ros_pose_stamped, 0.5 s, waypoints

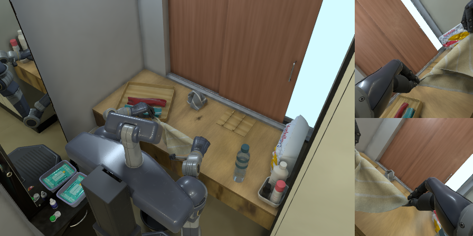R 451 -13 995, 56 20 -80, 76 26 60, 0, tips 15 43 125, 25 49 125, 5 52 126, -13 47 122, -28 49 110. L 467 309 997, 54 -30 -78, -68 38 -62, 0, tips 10 -46 123, 22 -46 124, 3 -54 128, -13 -47 122, -27 -49 110. Base. Camera -418 -543 2235, 55 42 -72, 60 -80 -1
right_pose: {position: {x: 0.4512, y: -0.0131, z: 0.9955}, orientation: {x: 0.552, y: 0.772, z: 0.259, w: 0.180}}
right_gripper: {position: 0.0000}
right_thumb: {thumb_x: 0.0146, thumb_y: 0.0431, thumb_z: 0.1245}
right_index: {index_x: 0.0249, index_y: 0.0489, index_z: 0.1253}
right_middle: {middle_x: 0.0048, middle_y: 0.0525, middle_z: 0.1263}
right_ring: {ring_x: -0.0128, ring_y: 0.0473, ring_z: 0.1216}
right_little: {little_x: -0.0280, little_y: 0.0492, little_z: 0.1097}
left_pose: {position: {x: 0.4673, y: 0.3095, z: 0.9974}, orientation: {x: -0.479, y: 0.814, z: -0.284, w: 0.166}}
left_gripper: {position: 0.0000}
left_thumb: {thumb_x: 0.0099, thumb_y: -0.0459, thumb_z: 0.1229}
left_index: {index_x: 0.0217, index_y: -0.0456, index_z: 0.1241}
left_middle: {middle_x: 0.0032, middle_y: -0.0536, middle_z: 0.1279}
left_ring: {ring_x: -0.0129, ring_y: -0.0471, ring_z: 0.1218}
left_little: {little_x: -0.0274, little_y: -0.0493, little_z: 0.1095}
base: {forward: 0.0000, left: 0.0000, turn_left: 0.000}

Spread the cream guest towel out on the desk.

right_pose: {position: {x: 0.4388, y: -0.0135, z: 0.9522}, orientation: {x: 0.577, y: 0.768, z: 0.226, w: 0.163}}
right_thumb: {thumb_x: 0.0176, thumb_y: 0.0700, thumb_z: 0.1124}
right_index: {index_x: 0.0189, index_y: 0.0342, index_z: 0.1189}
right_middle: {middle_x: 0.0050, middle_y: 0.0430, middle_z: 0.1218}
right_ring: {ring_x: -0.0127, ring_y: 0.0473, ring_z: 0.1217}
left_pose: {position: {x: 0.4669, y: 0.3065, z: 0.9545}, orientation: {x: -0.506, y: 0.811, z: -0.248, w: 0.155}}
left_thumb: {thumb_x: 0.0182, thumb_y: -0.0685, thumb_z: 0.1123}
left_index: {index_x: 0.0191, index_y: -0.0340, index_z: 0.1189}
left_middle: {middle_x: 0.0047, middle_y: -0.0411, middle_z: 0.1212}
left_ring: {ring_x: -0.0128, ring_y: -0.0470, ring_z: 0.1217}
left_little: {little_x: -0.0275, little_y: -0.0496, little_z: 0.1095}
base: {forward: 0.0000, left: -0.0001, turn_left: -0.001}
